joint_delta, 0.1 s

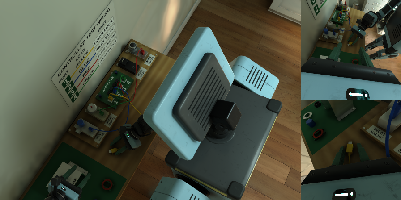R joints 26 4 -52 106 -162 57 -2, 376 141 18, 42 70 -58, 86 -51 -1, 39. L joints 33 50 4 102 -67 101 -57, 394 319 226, 1 -85 -53, -100 -1 0, 53. Torso joints 505. Base. Camera 73 360 1421, 19 -34 -92, -87 -50 1

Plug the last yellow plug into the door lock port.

R500500500500500500500461
